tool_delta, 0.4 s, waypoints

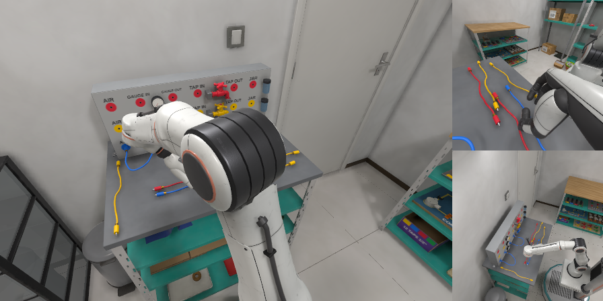R -48 534 534, 27 87 42, 82 3 -58, 11, tips 25 43 155, 25 90 157, 9 62 106, -14 57 94, -30 55 85. Base. Head -23 38. Camera 586, 0 62 78, 100 0 0

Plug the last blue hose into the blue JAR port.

R448468469527496453501t500500500i500500500m500500500r500501499l500500500 B500500500
